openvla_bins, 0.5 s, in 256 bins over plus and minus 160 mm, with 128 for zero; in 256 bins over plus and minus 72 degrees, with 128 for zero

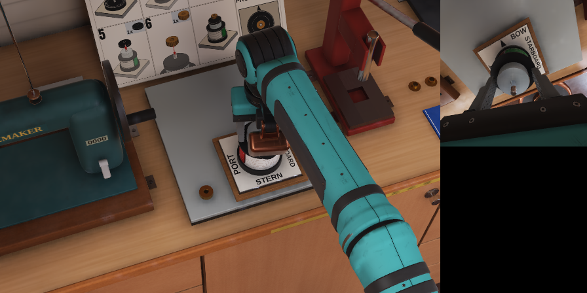R 78 -26 1331, 1 54 84, 100 -7 3, 65. Camera 1222, -1 -55 -84

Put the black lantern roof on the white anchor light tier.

130 93 116 128 129 129 151
